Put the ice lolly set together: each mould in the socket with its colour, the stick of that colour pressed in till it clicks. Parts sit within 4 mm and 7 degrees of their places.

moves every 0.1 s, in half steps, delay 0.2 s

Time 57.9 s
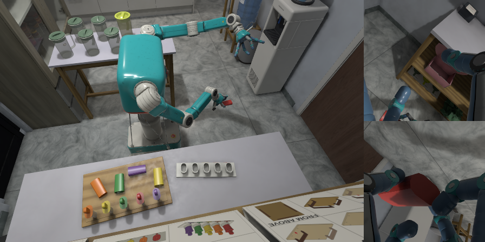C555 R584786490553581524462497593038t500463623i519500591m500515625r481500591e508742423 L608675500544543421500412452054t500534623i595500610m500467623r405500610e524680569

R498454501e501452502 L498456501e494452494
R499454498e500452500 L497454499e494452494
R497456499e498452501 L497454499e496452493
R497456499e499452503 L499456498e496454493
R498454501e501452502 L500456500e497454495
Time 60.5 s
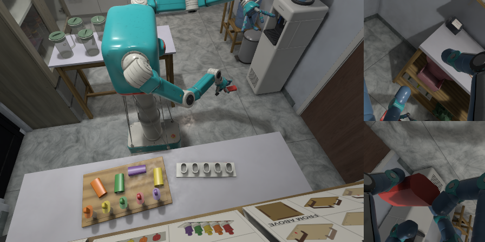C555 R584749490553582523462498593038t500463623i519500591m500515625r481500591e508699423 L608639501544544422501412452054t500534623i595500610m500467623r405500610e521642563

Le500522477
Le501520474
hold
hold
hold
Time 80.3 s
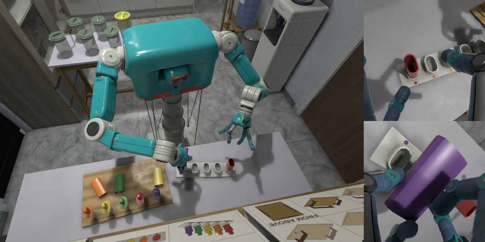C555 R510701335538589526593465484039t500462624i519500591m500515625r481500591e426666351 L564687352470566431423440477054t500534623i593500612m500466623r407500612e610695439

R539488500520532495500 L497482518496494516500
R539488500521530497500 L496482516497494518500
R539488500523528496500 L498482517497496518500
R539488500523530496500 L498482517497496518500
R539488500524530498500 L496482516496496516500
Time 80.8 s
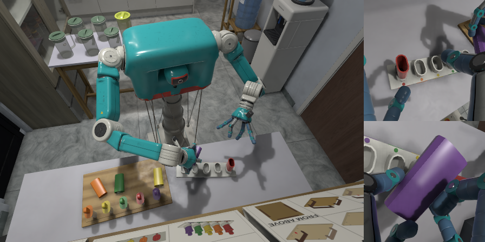C555 R522699334550581531581470450039t500462624i519500591m500515625r481500591e433668352 L563683356463557427436427475054t500534623i593500612m500466623r407500612e609699444

R540486502524528498500 L492484514497496518500
R540488502524528498500 L490486510497496518500
R539488503525526499500 L486488504497496518500
R540486505527526498500e525496504 L484494496497496515500
R539484507527526498500 L485500490499498514500
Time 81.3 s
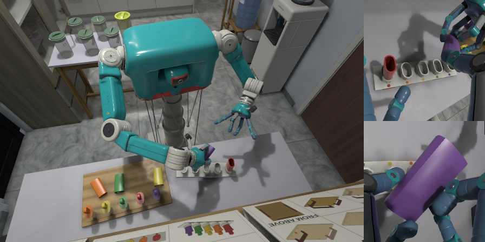C555 R532696334559574534565481427039t500462624i519500591m500515625r481500591e441669354 L561679359458549424449418476054t500534623i593500612m500466623r407500612e605703448

R536482509527524498500 L488504488498498513500
R530480512520516498500 L492506491
R524482514511510498500 L494502494499500503500
R514488508
hold
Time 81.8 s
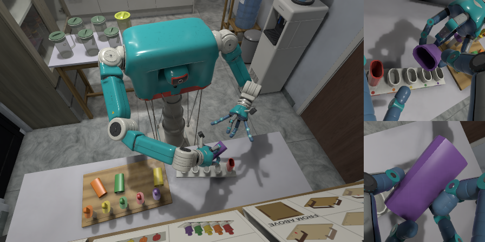C555 R542692337567565537549499413039t500462624i519500591m500515625r481500591e446668355 L558680356454543422458412476054t500534623i593500612m500466623r407500612e601705448

hold
hold
L499502491500498500500t500495500m500505500
L498506480502496499500
L492510475501496497500t500495500m500505500
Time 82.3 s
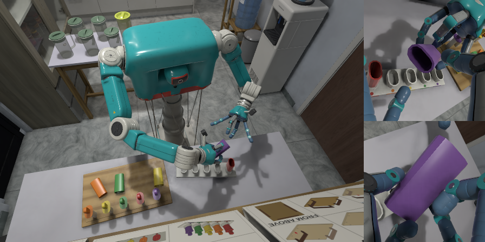C555 R543691337567565536548499413039t500462624i519500591m500515625r481500591e447668355 L558681354455543422459412475050t500531623i593500612m500468623r407500612e601705447

L487512473t500495500m500505500
L484512477500498500500t500495500m500505500
L483510482t500495500m500505500
L486506487t500495500m500505500
L489504493t500495500m500505500
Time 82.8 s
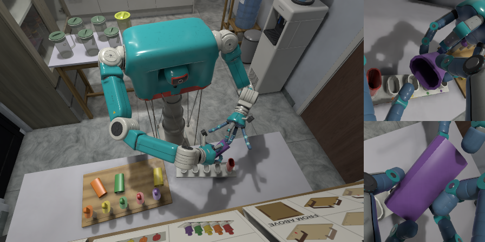C555 R543691337567565536549499413039t500462624i519500591m500515625r481500591e447668355 L554684348457544421459413474035t500524623i593500612m500475623r407500612e597706443

L494502497t500495500m500505500
Lt500495500m500505500
Lt500495500m500506500
Lt500498500m500501500
Lt500495497i503500497m500508496r497500497
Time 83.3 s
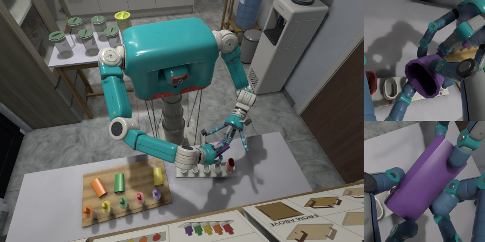C555 R543691337567565536549499413039t500462624i519500591m500515625r481500591e447668355 L553685347457544421458413474024t500518624i593500612m500480624r407500612e596706442

Lt500491495i501500500m500515492r499500500
Lt500488493i497500502m500519489r503500502
Li495500503m500518491r505500503
Rt500490500m500504500 Lt500488494i495500504r505500504
Rt500487500m500503500 Li494500504r506500504
Rt500487500m500503500 Li494500504r506500504
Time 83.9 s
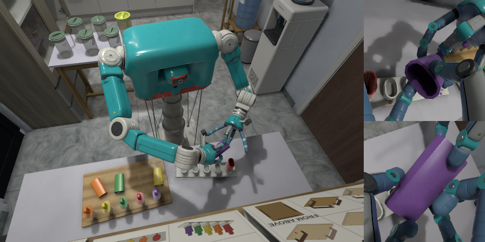C555 R543691337567565537549499413041t500461624i519500591m500515625r481500591e447668355 L553685347457544421458413474021t500517623i588500615m500482623r412500615e596706442

Rt500490499m500503500
Rt500498499m500503500 Li495500503r505500503
Rt500501500m500503500
Rt500503500m500502499
Li497500501r503500501
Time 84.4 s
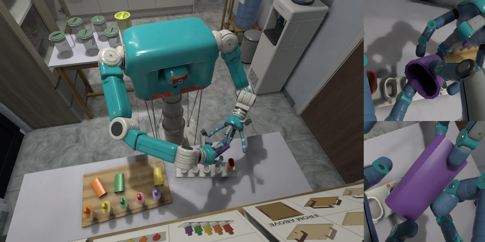C555 R543691337567565536549499413058t500449623i519500591m500520625r481500591e447668355 L553685347457544421458413474021t500517623i581500620m500482623r419500620e596706442

Rm500500499
Rt500501500m500499499
Li497500501r503500501
hold
hold
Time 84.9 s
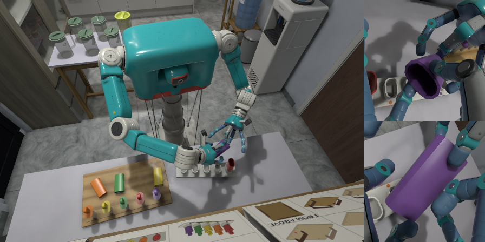C555 R543691337567565536549499413056t500450623i519500591m500520623r481500591e447668355 L553685347457544421458413474021t500517623i578500621m500482623r422500621e596706442

R486486496 L506492506499500498500
R471476489497498502500 L509488508501500497500
R449476488488494503500 L501486509501502490500
R433482488477490504500 L488484507502504483500
R419492492471486505500 L473488502503504477500
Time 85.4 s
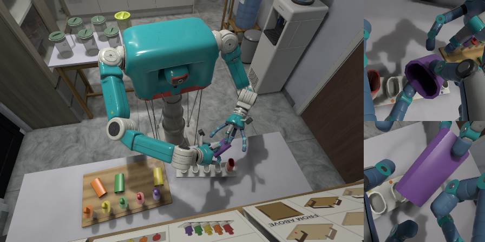C555 R537688335566567535550496414056t500450623i519500591m500520623r481500591e442667353 L554684348458546422455414474021t500517623i576500621m500482623r424500621e598705441

R415500496468484505500 L463492496505506476500
R414506499467484507500 L459496494504506475500
R414508499468482509500 L459498494504506475500e485482451
R417510500468480509500 L459498494504508475500e484480452
R414512499468480509500 L461500493507508475500
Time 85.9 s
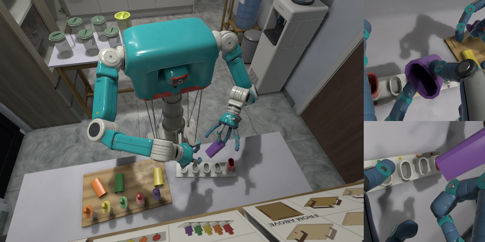C555 R512689333556580521564474428056t500450623i519500591m500520623r481500591e422667352 L544683347466558426435429474021t500517623i576500621m500482623r424500621e597700429

R415510501471480510500 L461500493507508475500
R415512501472480512500 L459500494507510475500
R415512501470480513500 L458500492507510475500
R417514500471480514500 L460498491507510475500
R418514502474478515500e433480520 L458500492508510477500e484460452
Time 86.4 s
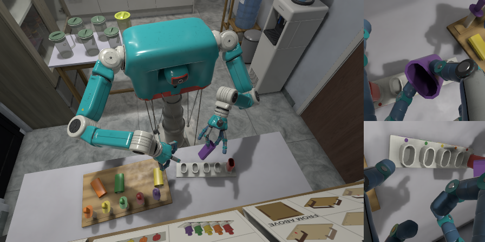C555 R489693332545589506579464450056t500450623i519500591m500520623r481500591e403665355 L534684344475569432418447476021t500517623i576500621m500482623r424500621e593692416

R418516502474478515500 L459502494508510477500e490450450
R415516501474478515500 L461502493508510477500e492444451
R415516501475478517500 L461502493508512477500e491442452
R418516502476476519500 L461502493509512479500e486440455
R419520503478476518500 L461504493509512479500e478442458
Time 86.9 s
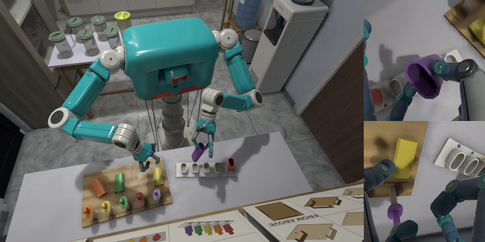C555 R469698331533594493590466474056t500450623i519500591m500520623r481500591e385660362 L524685342484578439408466481021t500517623i576500621m500482623r424500621e589679403

R418522502479476519500 L463504492510512478500e469452463
R418522502477478520500 L461504493510514478500e460462468
R419524501478478522500 L461506493510514481500e460460470
R422528501481476523500 L463510492510512481500e463454473
R425536502483476522500 L465514492511512480500e461460476
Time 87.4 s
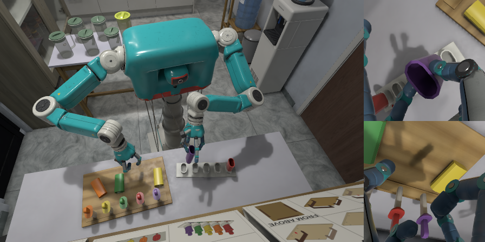C555 R446705331518596479598481500056t500450623i519500591m500520623r481500591e370655372 L514687339493585448401486490021t500517623i576500621m500482623r424500621e581666393

R434542501484480521500 L471516494511512482500
R455540503487484517500 L480516498509510488500
R478530501491490512500 L490512499505506493500
R492516502 L497506499
L498500501500502500500
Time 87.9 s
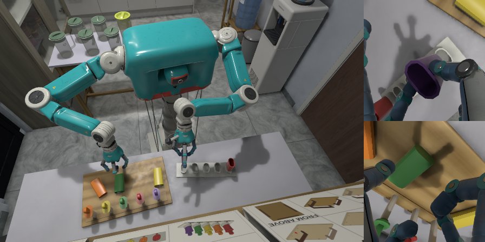C555 R431715331506595468598500519056t500450623i519500591m500520623r481500591e364653379 L508692338501590456400501499021t500517623i576500621m500482623r424500621e572660389

R501498502500500500500
R501498502
R500500500 L500500500
R502508492 L500516500
R503520482 L498534501
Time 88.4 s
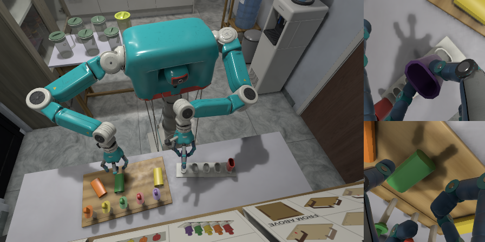C555 R431716331506595468598500519056t500450623i519500591m500520623r481500591e364653379 L508693338501590456400500499021t500517623i576500621m500482623r424500621e572660389

R506532474 L500550500499498498500
R506540471 L500560500
R506540478500502500500 L498560501
R504536486 L499554503
R501532495 L501544502
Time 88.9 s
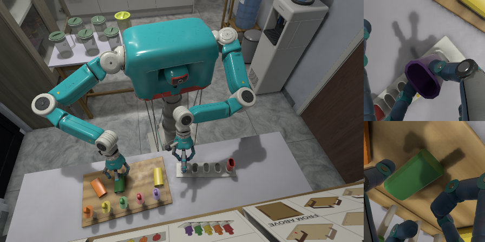C555 R433726324506595469598500518056t500450623i519500591m500520623r481500591e368660376 L508708337502590456400501499021t500517623i576500621m500482623r424500621e572666391

R500526496 L501534502e497524511
R499518498 L499526503
R500512500 L498518501
L498508501
R500500500
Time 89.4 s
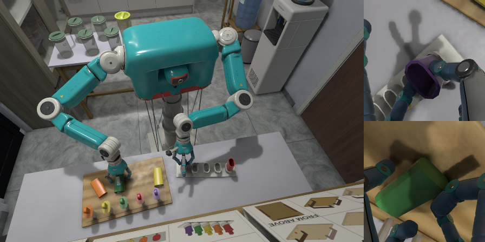C555 R433732323505595469598500518056t500450623i519500591m500520623r481500591e370664376 L508716337502590456400501498021t500517623i576500621m500482623r424500621e571671393

L501500502
hold
Rt500511500m500497500
hold
Rt500509500m500497500
Rm500497500
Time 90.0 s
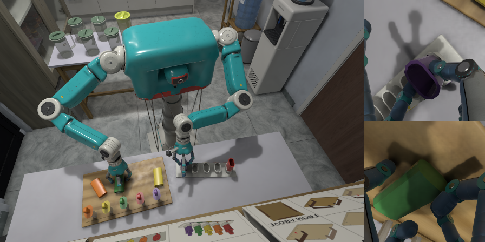C555 R433732323505595468598500518046t500458623i519500591m500518623r481500591e370664376 L508716337502589455400501499021t500516623i576500621m500482623r424500621e571671393

Rm500497500
Rm500497500
Rm500497500
Rt500502499m500497500
Rt500503499m500497500
Rm500497500
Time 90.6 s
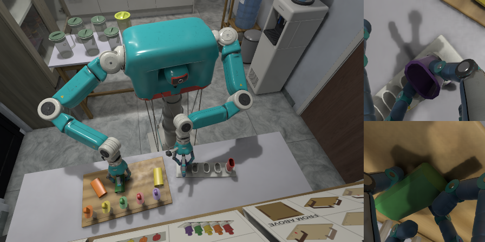C555 R433732323506595468598500518041t500461623i519500591m500515624r481500591e370664376 L508716337502589455400501499021t500516623i576500621m500482623r424500621e571671393

Rt500503499m500496499
Rt500504500
hold
hold
hold
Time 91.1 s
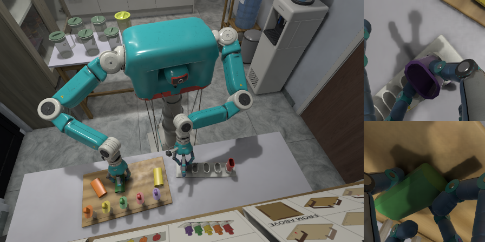C555 R433732323505595468598500518039t500462623i519500591m500515625r481500591e370664376 L508716337502589455400501499021t500516623i576500621m500482623r424500621e571671393

hold
hold
hold
R500488500 Lt500494497m500509496
R500474500 L501498502t500499500m500501500
R501456502499498498500 Lt500502500m500499500
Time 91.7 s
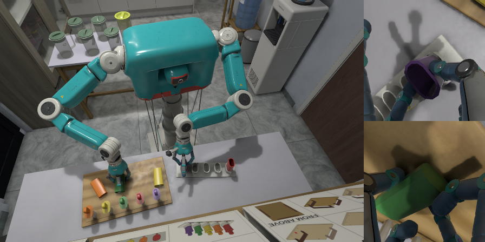C555 R433732323505595469598500518039t500462623i519500591m500515625r481500591e370664376 L508716337502589455400501499021t500517623i576500621m500482623r424500621e571671393

R506444503499496498500 L500496500t500503500m500498500
R527436507498486497500 L498488501t500504500m500497500
R555434514499476494500 L499474503t500509500i506500497m500492500r494500497
R575442521498472489500 L504458502500502504500t500513500i513500493m500487500r487500493
R590454527497470488500 L510448501502502511500t500511500i514500492r486500492
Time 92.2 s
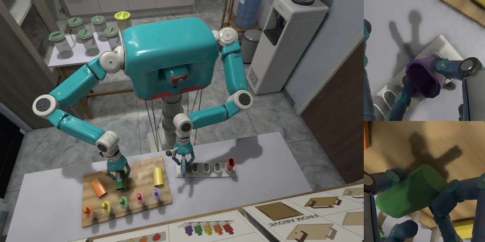C555 R441716325513594468595497530039t500462623i519500591m500515625r481500591e369658374 L508713337501590456400501499035t500524623i578500620m500476623r422500620e571670393

R597464527496470489500 L529444502502504520500i511500493r487500491
R599470528494470490500 L546444503503508529500i509500493r491500493
R601472527494470490500 L560450504503510533500t500501500i507500495r494500495
R601474527493470488500 L566456506504510535500r496500497e586516540
R600476525491470489500 L569460506504510535500e581520548
